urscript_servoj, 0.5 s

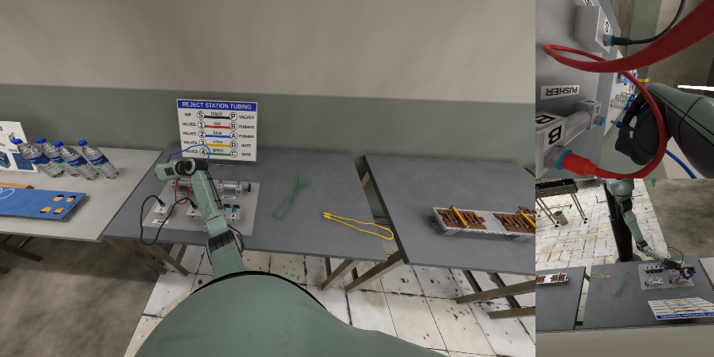R joints -12 36 72 47 -58 -116, 830 288 109, 83 20 -52, -20 98 5, 0, tips 23 42 129, 25 66 131, 8 55 75, -14 53 67. Torso joints 608. Base. Head -15 48. Camera 106 -20 737, 65 -17 -74, -26 -97 0
servoj([-0.2058, 0.6306, 1.2590, 0.8195, -1.0118, -2.0322])
rq_move(255)
set_thumb([0.023, 0.042, 0.129])
set_index([0.025, 0.066, 0.131])
set_middle([0.008, 0.055, 0.075])
set_ring([-0.014, 0.053, 0.067])
set_torso([0.608])
set_base([0.000, 0.000, 0.0000])
set_head([-0.2581, 0.8361])

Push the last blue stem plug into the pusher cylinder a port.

servoj([-0.2099, 0.7154, 1.1344, 0.7695, -1.0786, -2.0068])
set_thumb([0.024, 0.055, 0.123])
set_index([0.027, 0.053, 0.124])
set_middle([0.008, 0.054, 0.076])
set_ring([-0.014, 0.052, 0.067])
set_base([0.000, 0.000, 0.0004])
